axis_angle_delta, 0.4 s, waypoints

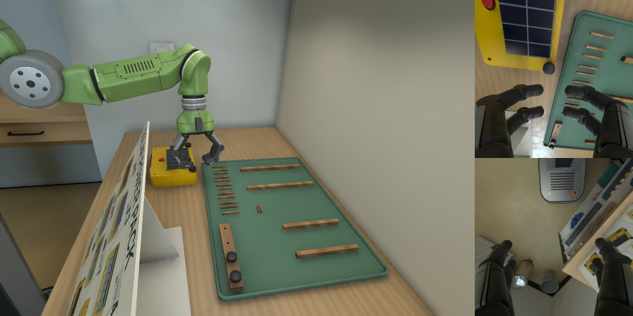R 377 -91 1058, 0 0 -100, 0 100 0, 126, tips 18 -74 147, 18 74 147, -18 74 147, -18 -74 147. L 276 547 881, 15 -8 -99, 45 89 0, 29, tips 18 22 130, 18 -23 131, -18 -22 130, -18 22 131. Base. Camera 743 175 1237, -58 65 -49, 73 68 5

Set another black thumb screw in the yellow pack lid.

right position: 0.0 0.0 -0.1; ring: 0.0 0.0 0.0
left position: 8.0 -2.0 1.7; rotation: -0.03 -0.03 -1.00 39.5; gripper: 2.9; thumb: 0.0 0.0 0.0; index: 0.0 -0.1 0.0; middle: 0.0 0.1 0.0; ring: 0.0 -0.1 0.0
base: 0.0 -0.1 0.0
